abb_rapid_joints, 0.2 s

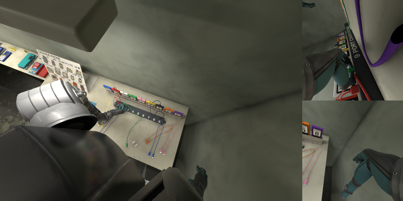R joints -54 12 4 142 5 -52 9, 251 -266 257, -1 0 -100, 100 0 -1, 96, tips 15 -12 123, 21 106 124, 4 106 125, -13 107 122. L joints -14 40 -79 53 79 88 -88, 159 408 49, 80 56 -24, -59 80 -12, 2, tips 15 -34 106, 19 -59 108, 6 -44 66, -10 -42 59. Torso joints 696. Base. Camera 191 42 971, 19 25 -95, 80 -59 0
T_ROB_R: MoveAbsJ [-54.3,12.5,3.9,142.0,4.8,-51.5,9.3], vmax, fine, tool0;
T_ROB_R: g_MoveTo 96.0;
T_ROB_R: Set_thumb [14.9,-12.0,123.1];
T_ROB_R: Set_index [21.1,105.6,124.2];
T_ROB_R: Set_middle [3.9,106.3,125.3];
T_ROB_R: Set_ring [-12.5,106.7,121.6];
T_ROB_L: MoveAbsJ [-14.3,39.7,-78.6,52.8,79.5,87.6,-88.5], vmax, fine, tool0;
T_ROB_L: g_MoveTo 2.3;
T_ROB_L: Set_thumb [14.7,-34.3,106.0];
T_ROB_L: Set_index [18.9,-59.2,108.5];
T_ROB_L: Set_middle [6.3,-43.9,66.3];
T_ROB_L: Set_ring [-10.0,-41.8,58.6];
Set_torso [695.5];
Set_base [0.0,0.0,0.0];

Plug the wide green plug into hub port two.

T_ROB_R: MoveAbsJ [-54.3,12.5,4.0,142.0,4.9,-51.5,9.3], vmax, fine, tool0;
T_ROB_L: MoveAbsJ [-14.4,39.9,-78.5,53.6,79.5,87.5,-89.0], vmax, fine, tool0;
T_ROB_L: g_MoveTo 6.9;
T_ROB_L: Set_thumb [17.7,-30.3,106.0];
T_ROB_L: Set_index [17.5,-62.5,107.5];
T_ROB_L: Set_middle [6.3,-42.9,74.3];
T_ROB_L: Set_ring [-10.0,-39.8,65.6];
